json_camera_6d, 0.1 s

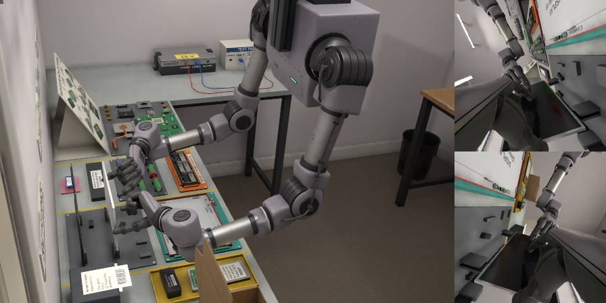R -335 99 1480, -75 56 -35, 59 33 -74, 55, tips 15 -2 124, 25 92 126, 5 44 74, -11 40 66, -27 37 59. L -286 177 1353, -96 24 17, 1 61 -80, 55, tips 15 2 124, 25 -92 125, 5 -43 74, -11 -41 66, -27 -38 59. Base. Camera 978, 5 -86 -51
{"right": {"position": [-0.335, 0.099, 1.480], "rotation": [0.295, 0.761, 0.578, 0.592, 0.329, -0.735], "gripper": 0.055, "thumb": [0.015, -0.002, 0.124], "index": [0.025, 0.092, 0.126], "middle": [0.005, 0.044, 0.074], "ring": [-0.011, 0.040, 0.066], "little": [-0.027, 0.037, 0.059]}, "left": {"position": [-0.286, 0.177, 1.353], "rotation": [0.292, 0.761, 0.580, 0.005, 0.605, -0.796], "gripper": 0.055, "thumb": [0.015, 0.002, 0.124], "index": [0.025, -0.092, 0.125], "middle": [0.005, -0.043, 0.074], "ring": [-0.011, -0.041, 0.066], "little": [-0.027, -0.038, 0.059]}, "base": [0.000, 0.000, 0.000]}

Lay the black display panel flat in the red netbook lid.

{"right": {"position": [-0.321, 0.089, 1.478], "rotation": [0.390, 0.708, 0.589, 0.571, 0.316, -0.757], "gripper": 0.039, "thumb": [0.015, 0.007, 0.125], "index": [0.025, 0.092, 0.126], "middle": [0.005, 0.044, 0.074], "ring": [-0.012, 0.040, 0.065], "little": [-0.027, 0.037, 0.059]}, "left": {"position": [-0.273, 0.166, 1.353], "rotation": [0.389, 0.705, 0.592, 0.034, 0.632, -0.775], "gripper": 0.040, "thumb": [0.015, -0.007, 0.125], "index": [0.025, -0.092, 0.125], "middle": [0.005, -0.043, 0.074], "ring": [-0.011, -0.041, 0.066], "little": [-0.028, -0.038, 0.058]}, "base": [0.000, 0.000, 0.000]}
